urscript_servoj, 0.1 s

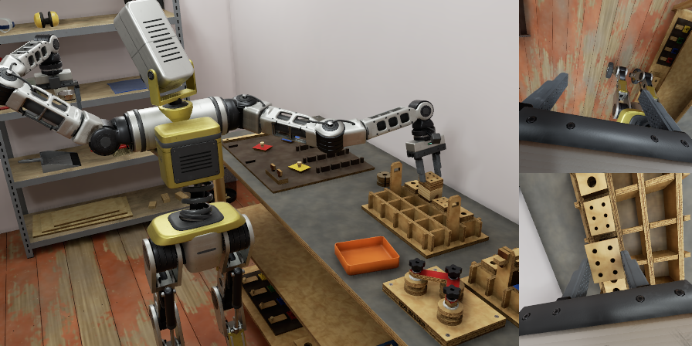R joints 102 147 -75 53 -124 94 83, -287 -697 988, -23 -7 -97, 2 100 -8, 47. L joints -1 127 27 109 134 -98 32, 318 315 1220, 0 0 -100, 0 -100 0, 110. Torso joints 436. Base. Camera -1508 362 1713, 85 -34 -41, -39 -92 -6
servoj([1.7776, 2.5616, -1.3155, 0.9209, -2.1609, 1.6444, 1.4442]) # right
rq_move(147) # right
servoj([-0.0145, 2.2186, 0.4792, 1.9097, 2.3365, -1.7043, 0.5627]) # left
rq_move(0) # left
set_torso([0.436])
set_base([0.000, 0.000, 0.0000])

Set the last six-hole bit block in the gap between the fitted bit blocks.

servoj([1.8330, 2.5608, -1.2763, 0.9264, -2.2405, 1.6641, 1.4253]) # right
rq_move(170) # right
servoj([-0.0147, 2.2164, 0.4774, 1.9125, 2.3342, -1.7023, 0.5634]) # left
set_torso([0.438])
